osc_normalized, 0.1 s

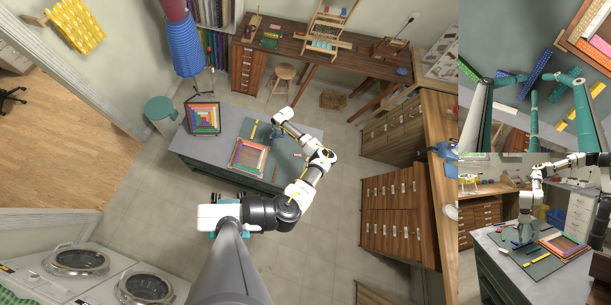R 609 -376 49, 0 0 -100, 33 94 0, 38, tips 0 -25 199, 22 13 200, -22 13 200. Base. Camera 34 -11 1166, 36 0 -93, -1 -100 -1

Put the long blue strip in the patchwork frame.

[0.000, 0.001, -0.025, 0.000, 0.000, 0.000, 0.56, 0.000, 0.000, 0.000, 0.000, 0.000, 0.000, 0.000, 0.000, 0.000, 0.000, 0.000, 0.000]
